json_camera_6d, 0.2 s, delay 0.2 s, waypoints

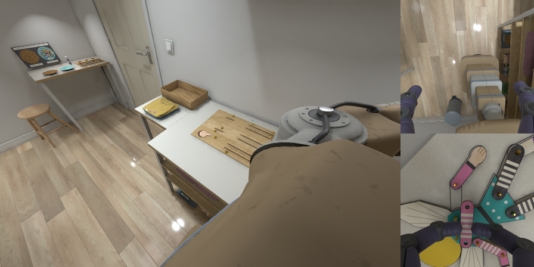R 610 155 602, 0 71 71, -98 15 -14, 11, tips 0 -15 131, 0 13 131. L -371 94 151, 0 71 71, 64 -54 54, 126, tips 0 75 146, 0 -74 147. Base. Head -50 45. Camera 584, 0 -70 -71
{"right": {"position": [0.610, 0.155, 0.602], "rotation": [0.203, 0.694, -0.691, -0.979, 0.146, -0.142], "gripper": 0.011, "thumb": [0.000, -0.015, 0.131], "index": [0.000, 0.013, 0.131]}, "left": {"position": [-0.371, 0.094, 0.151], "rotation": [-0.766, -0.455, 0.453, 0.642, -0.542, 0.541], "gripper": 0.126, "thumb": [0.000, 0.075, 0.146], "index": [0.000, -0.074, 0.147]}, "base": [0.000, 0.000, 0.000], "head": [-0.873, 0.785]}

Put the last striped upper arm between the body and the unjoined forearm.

{"right": {"position": [0.610, 0.154, 0.603], "rotation": [0.201, 0.694, -0.692, -0.980, 0.146, -0.139], "gripper": 0.000, "thumb": [0.000, -0.005, 0.125], "index": [0.000, -0.001, 0.124]}, "left": {"position": [-0.372, 0.094, 0.152], "rotation": [-0.766, -0.456, 0.453, 0.642, -0.543, 0.541], "gripper": 0.126, "thumb": [0.000, 0.075, 0.146], "index": [0.000, -0.074, 0.147]}, "base": [-0.030, 0.000, 0.000], "head": [-0.871, 0.785]}
